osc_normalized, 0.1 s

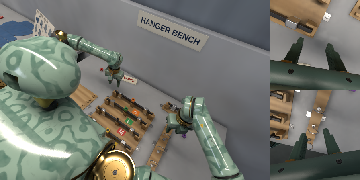R 374 -351 212, 0 0 -100, 51 -86 0, 36. L 498 100 115, 0 -1 -100, -21 98 -1, 50. Base. Camera 49 -261 751, 59 26 -76, 54 -83 14

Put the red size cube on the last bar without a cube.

[0.000, 0.000, 0.000, 0.000, 0.000, 0.000, 0.34, 0.082, 0.144, -0.008, -0.002, 0.001, 0.044, 0.09, 0.000, 0.000, 0.000]
